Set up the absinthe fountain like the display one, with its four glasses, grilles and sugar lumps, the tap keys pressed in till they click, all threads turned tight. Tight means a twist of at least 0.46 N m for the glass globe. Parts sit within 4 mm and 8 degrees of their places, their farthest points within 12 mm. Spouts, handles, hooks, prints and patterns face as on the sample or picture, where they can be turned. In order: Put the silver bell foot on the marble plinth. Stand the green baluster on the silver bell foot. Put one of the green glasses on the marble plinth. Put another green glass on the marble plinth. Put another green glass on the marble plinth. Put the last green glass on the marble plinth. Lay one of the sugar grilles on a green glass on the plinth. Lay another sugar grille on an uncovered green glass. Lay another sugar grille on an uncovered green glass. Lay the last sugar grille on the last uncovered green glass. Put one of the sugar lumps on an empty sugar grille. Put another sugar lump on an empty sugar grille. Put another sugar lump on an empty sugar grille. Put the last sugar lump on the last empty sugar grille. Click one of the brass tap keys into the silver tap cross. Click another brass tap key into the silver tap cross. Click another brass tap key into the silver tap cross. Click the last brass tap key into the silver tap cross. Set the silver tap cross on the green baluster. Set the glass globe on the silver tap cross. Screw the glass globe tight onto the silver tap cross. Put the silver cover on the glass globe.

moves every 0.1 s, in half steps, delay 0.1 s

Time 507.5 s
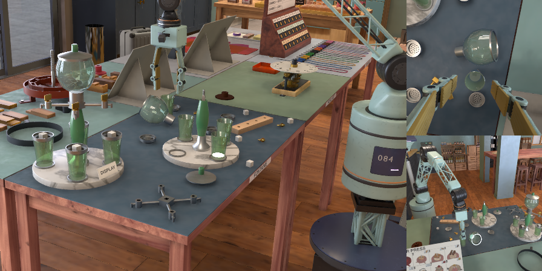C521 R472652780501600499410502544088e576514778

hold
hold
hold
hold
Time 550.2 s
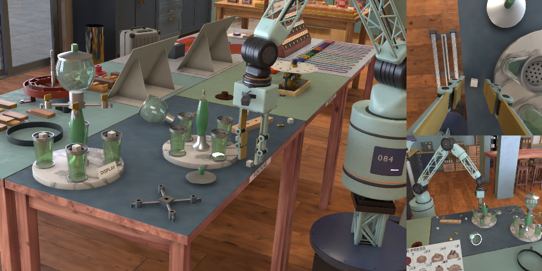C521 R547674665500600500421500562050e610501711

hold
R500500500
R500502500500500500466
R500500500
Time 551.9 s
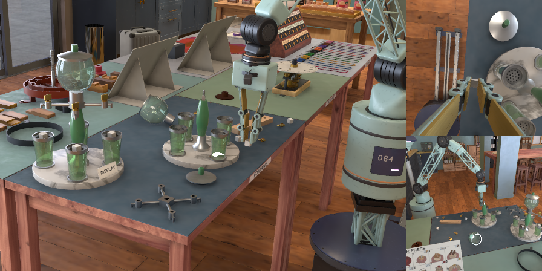C521 R542652664499600499410500543017e617493718

R429430505500466500500
R419452510502466500500
R417478516502470500500
R433504517500480500500
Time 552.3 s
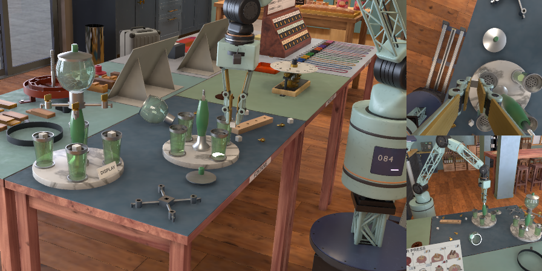C521 R529641665500600500403500523017e614494720

R457518513500490502500
R479518506
R492514503
hold
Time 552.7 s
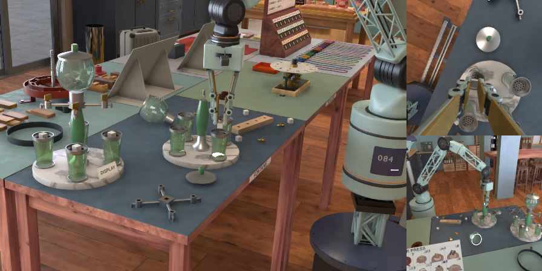C521 R521644668500600500401500516017e607499720

hold
hold
hold
R500510500
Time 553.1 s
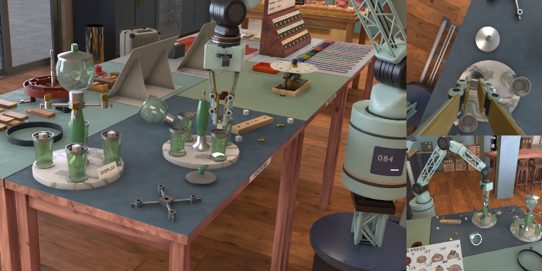C521 R521644668500600500401500516017e607499720

R500520500
R500524500
R500520500
R500518500
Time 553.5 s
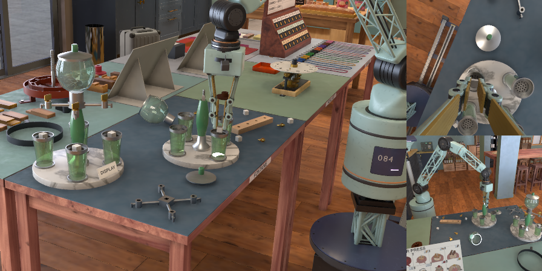C521 R521648668500600500401500516017e606500720

R500516500
hold
hold
hold
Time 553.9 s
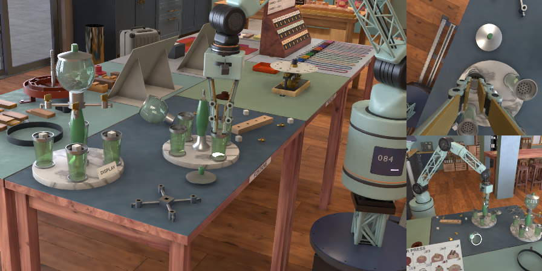C521 R521650668500600500401500516017e605501719

R500500500500500500507
hold
hold
hold
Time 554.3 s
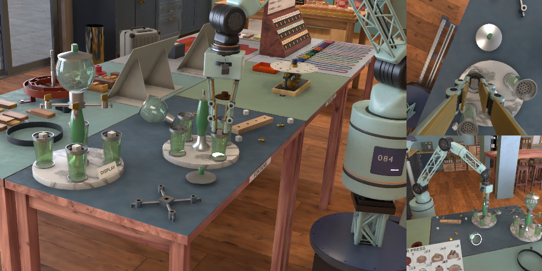C521 R521650668500600500401500516025e605501719

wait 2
R504486506
R511474519500504500505
R526472548500512500500
R538484573500522500510
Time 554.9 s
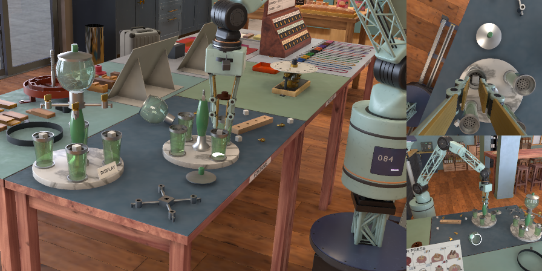C521 R523646672499600500402499520029e609497723

R544490586500528500500
R541492589500534498505
R539496591500536496500
R537496593502536496506
